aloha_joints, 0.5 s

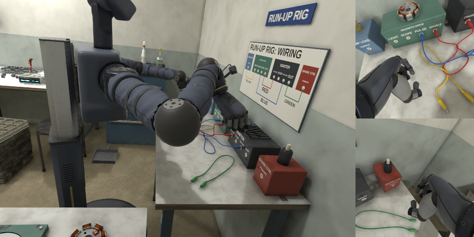R joints 94 87 -76 135 -117 112 -59, 401 -430 219, 25 5 -97, 18 -98 0, 11, tips 17 28 106, 17 66 107, 6 43 74, -10 40 66, -21 39 59. L joints 76 41 -81 101 70 -64 60, 548 89 71, -27 -28 -92, -96 15 23, 11, tips 18 -28 106, 18 -66 107, 6 -44 73, -10 -40 65, -21 -39 59. Torso joints 675. Base. Camera -77 -876 494, 46 80 -38, 89 -45 11
[1.331, 0.722, -1.421, 1.770, 1.221, -1.123, 1.055, 0.12, 0.018, -0.028, 0.106, 0.018, -0.066, 0.107, 0.006, -0.044, 0.073, -0.010, -0.040, 0.065, -0.021, -0.039, 0.059, 1.632, 1.519, -1.321, 2.348, -2.047, 1.960, -1.027, 0.12, 0.017, 0.028, 0.106, 0.017, 0.066, 0.107, 0.006, 0.043, 0.074, -0.010, 0.040, 0.066, -0.021, 0.039, 0.059, 0.675, 0.000, 0.000, 0.000]

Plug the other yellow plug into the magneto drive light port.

[1.323, 0.701, -1.427, 1.774, 1.361, -1.022, 0.681, 0.12, 0.018, -0.028, 0.106, 0.018, -0.065, 0.107, 0.006, -0.044, 0.074, -0.010, -0.040, 0.066, -0.021, -0.039, 0.059, 1.635, 1.518, -1.319, 2.347, -2.045, 1.963, -1.028, 0.12, 0.017, 0.029, 0.106, 0.017, 0.066, 0.107, 0.006, 0.044, 0.074, -0.010, 0.040, 0.065, -0.021, 0.039, 0.059, 0.674, 0.000, 0.000, 0.000]
